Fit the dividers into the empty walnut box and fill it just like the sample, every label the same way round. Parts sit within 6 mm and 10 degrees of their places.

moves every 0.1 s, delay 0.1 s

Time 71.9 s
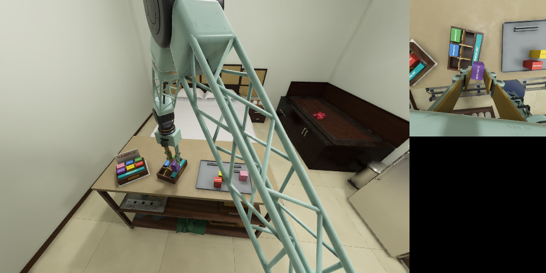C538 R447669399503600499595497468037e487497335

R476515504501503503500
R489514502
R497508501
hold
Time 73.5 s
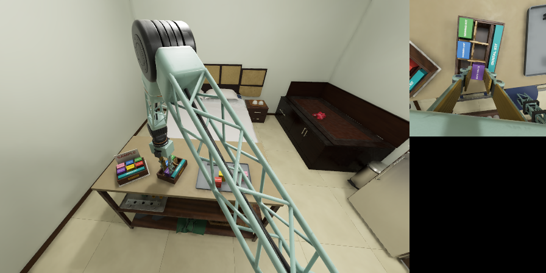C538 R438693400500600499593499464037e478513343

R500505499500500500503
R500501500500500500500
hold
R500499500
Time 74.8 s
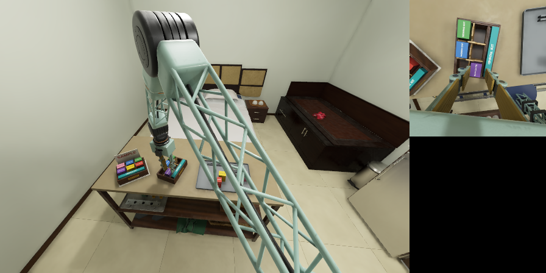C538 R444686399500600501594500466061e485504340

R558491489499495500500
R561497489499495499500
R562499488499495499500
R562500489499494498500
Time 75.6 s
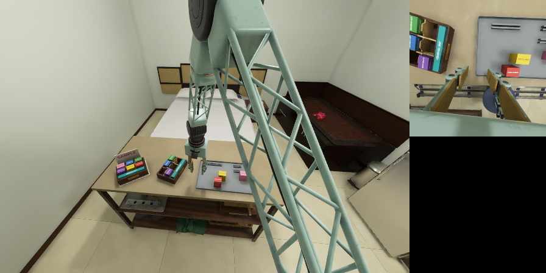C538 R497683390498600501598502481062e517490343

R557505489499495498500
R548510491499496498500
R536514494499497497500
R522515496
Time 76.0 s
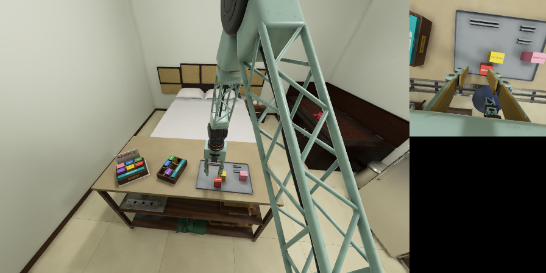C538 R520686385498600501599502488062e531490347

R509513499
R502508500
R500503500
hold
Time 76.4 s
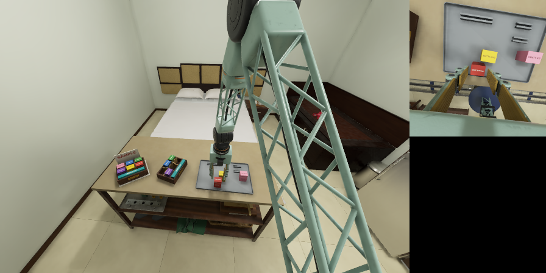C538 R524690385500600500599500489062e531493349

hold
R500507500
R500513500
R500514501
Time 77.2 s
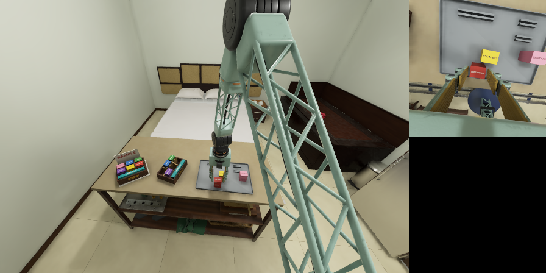C538 R524696384501600500599499489062e530497353

R500500500500500501482
hold
hold
hold
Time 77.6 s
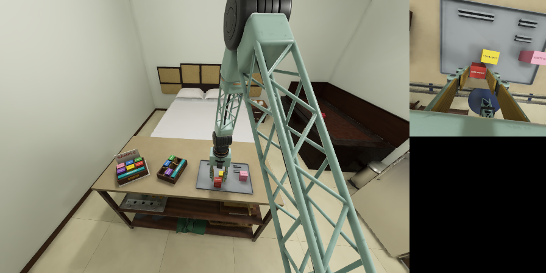C538 R524696385500600500599500489049e531497354

hold
hold
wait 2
R500489500
R500477500
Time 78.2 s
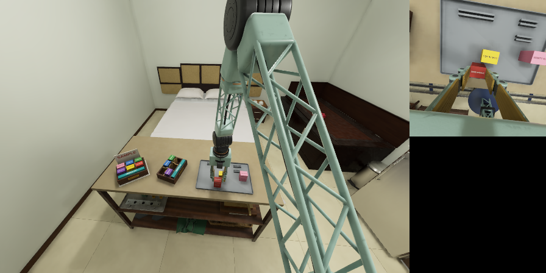C538 R524694384500600500599500489049e531496352

R500464499
R500458501
R496459502499498499500
R490466506499494499500
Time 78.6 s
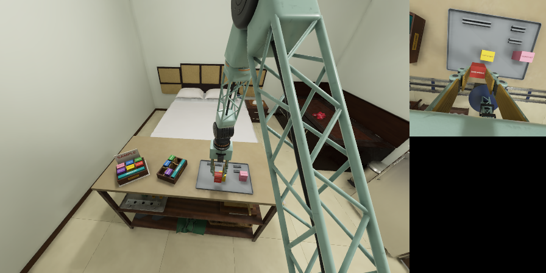C538 R523677385500600501600500490049e533483340

R475477516499487499500
R460484524499481500500
R450491529499477500500
R448496530500474501500
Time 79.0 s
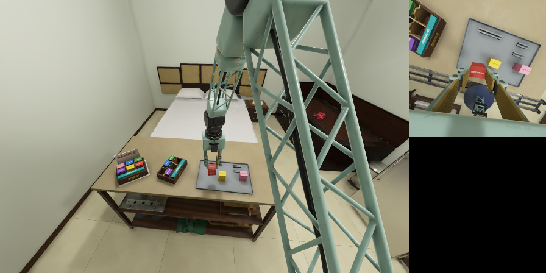C538 R508669394502600499599499517049e525483337

R447500531501474502500
R446501531501474502500
R446501531501474502500
R447501531502474502500
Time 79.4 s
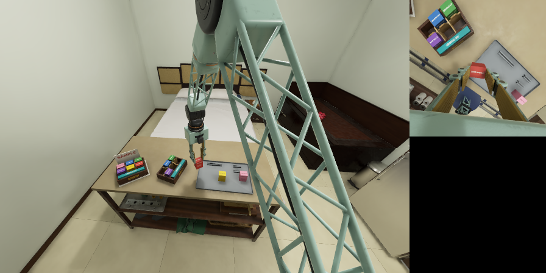C538 R485668407502600498584499554049e512491341

R447501531502474502500
R447502531502474502500
R449504530501475502500
R452507527501476502500
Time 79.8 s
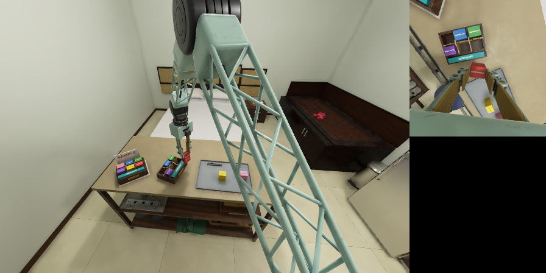C538 R462668420502600498557500582049e499502346

R460511523502480502500
R469514518502485502500
R482514511502492502500
R493513505502496502500
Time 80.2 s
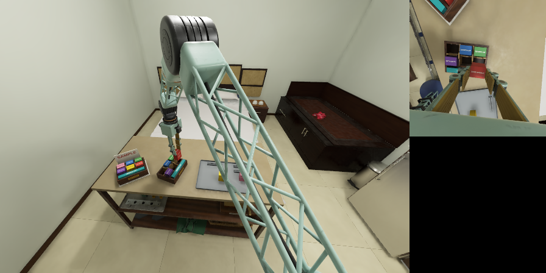C538 R449673428502600499537500593049e491512351

R498508501
hold
hold
hold
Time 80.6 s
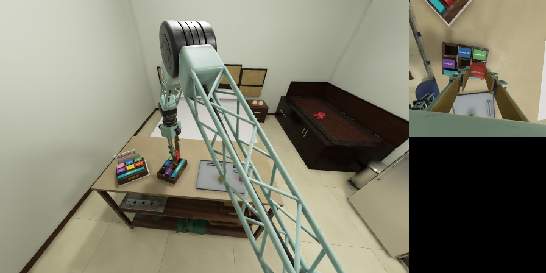C538 R448675429500600501536499593049e491512351

R500510500
R500521500
R501529500
R501528500
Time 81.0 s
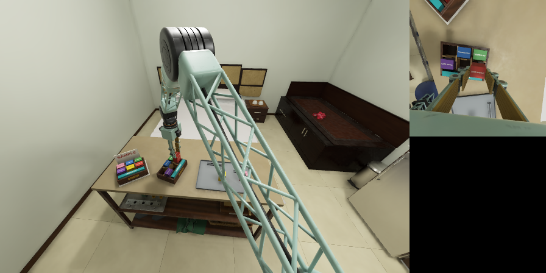C538 R448683428501600500536500593049e489517354

R501526500
R501523500
R501516499
R500510500500500501510
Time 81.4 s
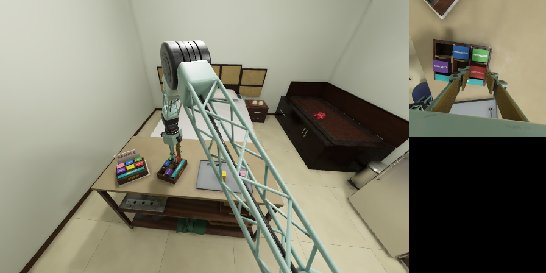C538 R449693428500600500536500593049e488523357

R500504500500500500504
hold
hold
hold
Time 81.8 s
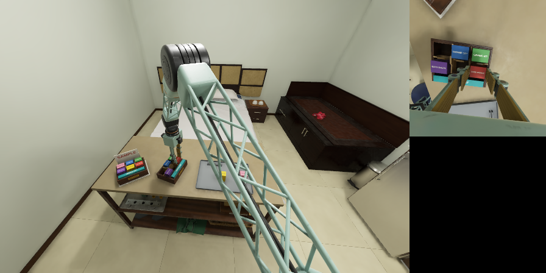C538 R449694428500600500536500593053e487524357

hold
R501489499
R506479498500500500496
R521474492500499500500
R537478486500497500500
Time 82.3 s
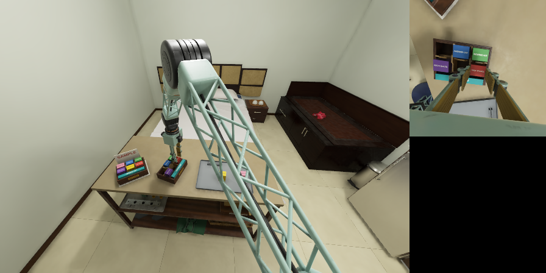C538 R451688428500600500536499593049e491517355

R550484482499496500500
R557491479499496500500
R560498478499496500500
R560499477498496499500
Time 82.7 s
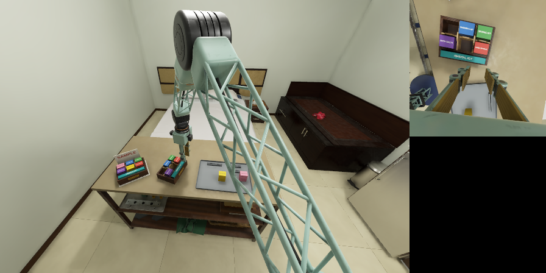C538 R473683419499600502530499595049e506504351

R560499477498495498500
R560501478498495498500
R560500477499496499500
R560500478499496499500
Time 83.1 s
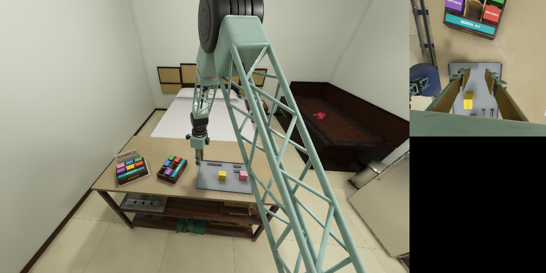C538 R500682410499600501523499597049e521496350

R559502478498495498500
R556505479498496498500
R548511482498497498500
R537514486499497498500
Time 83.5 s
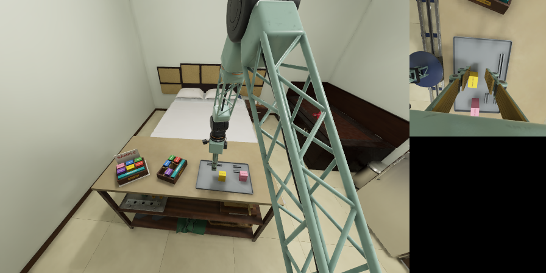C538 R525684400498600501517499599049e537493350

R521516493
R510514496
R503508499
hold
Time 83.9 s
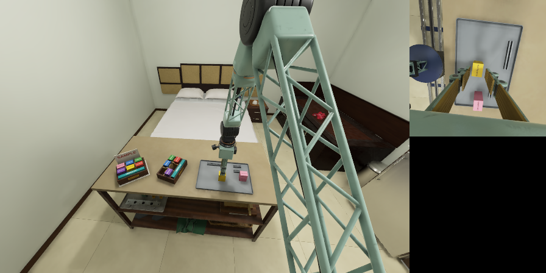C538 R533690397499600500515500599049e540495353

hold
hold
R499508500
R499514500
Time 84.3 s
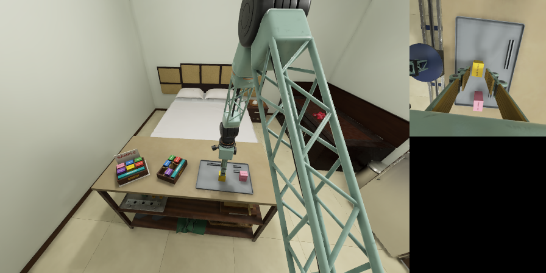C538 R533690397500600500515500599049e539496354

R499515500
R500510500
R500504500
hold
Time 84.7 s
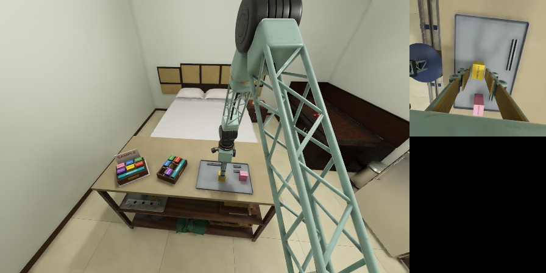C538 R533696397500600500515500599049e539500357

hold
R500500500500500499483
hold
hold
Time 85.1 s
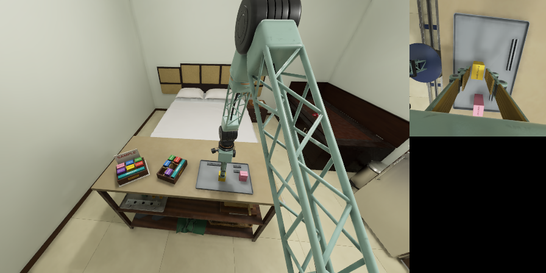C538 R533696397501600500515500599049e538500357

hold
hold
hold
hold
hold
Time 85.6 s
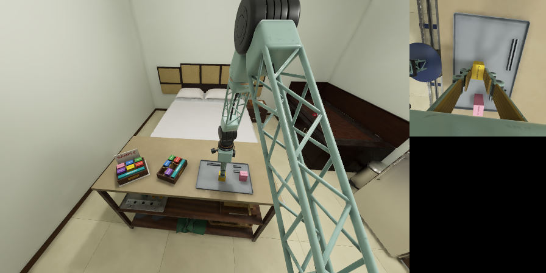C538 R533696397501600500515500599037e538500357

R500489500
R500476500
R500462499
R499456500
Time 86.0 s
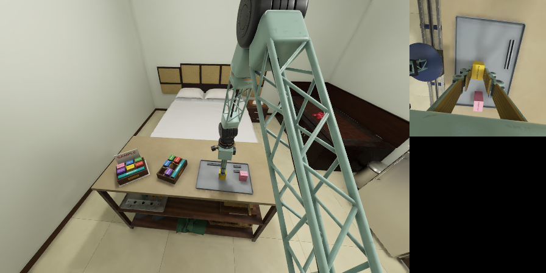C538 R533686397501600501515499599037e539493350

R494459501499504500500
R485467503499509500500
R467477508499518500500
R452484510499527500500
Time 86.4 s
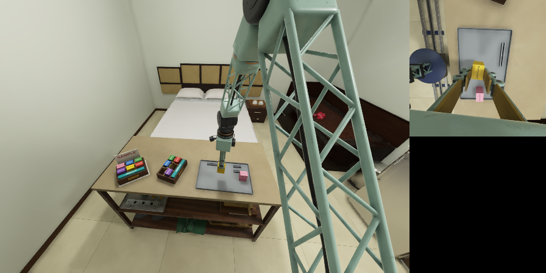C538 R526671398500600501530499595037e536484341

R444492511499530500500
R443497511500531501500
R443499511500531502500
R444501510501531502500
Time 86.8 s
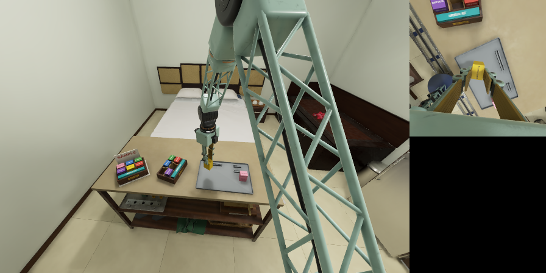C538 R501668403502600499570499571037e521487340

R443501511501532502500
R441501512501533502500
R441501512501533502500
R442501511501533502500
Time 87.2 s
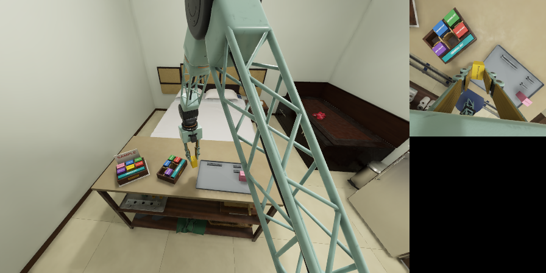C538 R476668408502600499596498528037e506493341

R442501511501532502500
R442504512501532502500
R447508510501529502500
R457512508502523503500
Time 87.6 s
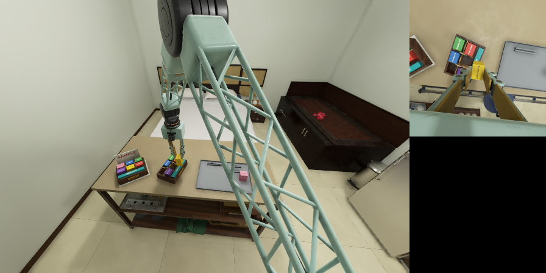C538 R452670412502600498598497480037e492501342

R470514506502516503500
R484514504501509502500
R494511502501504502500
R499505501
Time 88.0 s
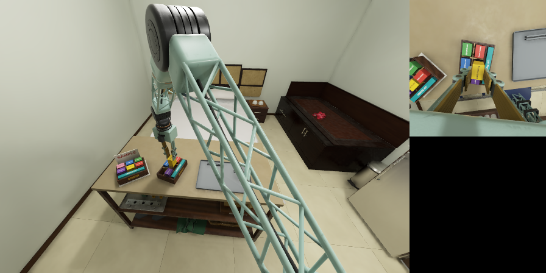C538 R443675414501600499593499464037e486507344

hold
hold
hold
R500510500
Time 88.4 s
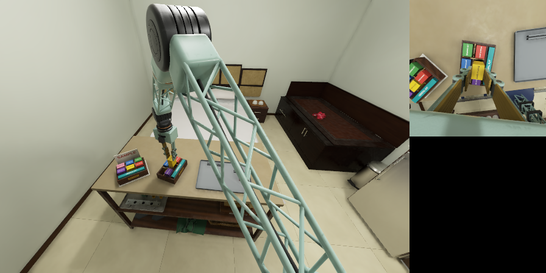C538 R443675414500600500593500464037e487507344

R500521500
R501529500
R501529500500500500500
R501526500
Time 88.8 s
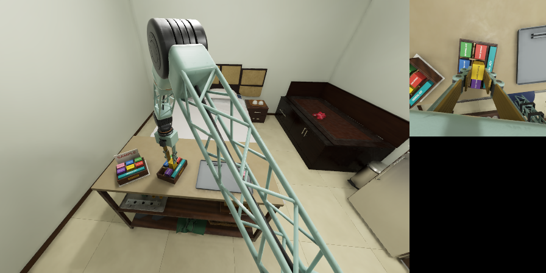C538 R443686414500600499593500464037e484514348

R501523500
R501516499
R500511499501500500510
R500505500501500500504
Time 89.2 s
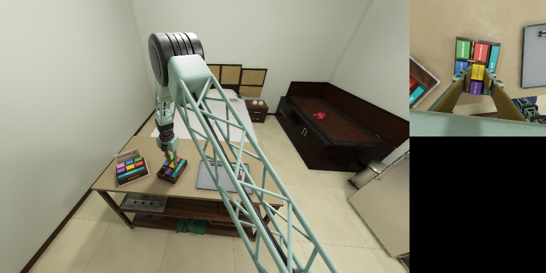C538 R443694414500600500593500464037e483518351

hold
hold
hold
hold
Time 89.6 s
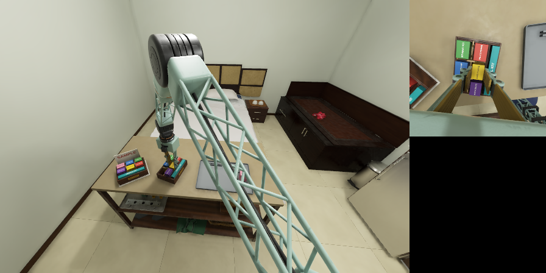C538 R443694414500600500593500464037e483518351

hold
hold
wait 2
R501490500
R505479499500502500508
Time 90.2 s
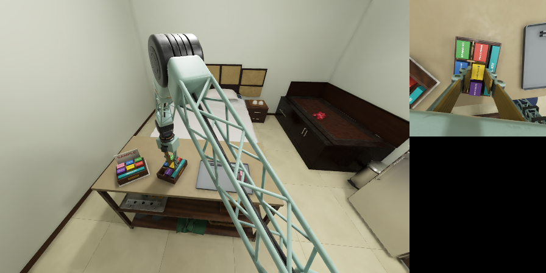C538 R443694414500600500593500464041e483517350

R520474497500506500500
R537478495499511500500
R551485493499515500500
R559491492499517500500
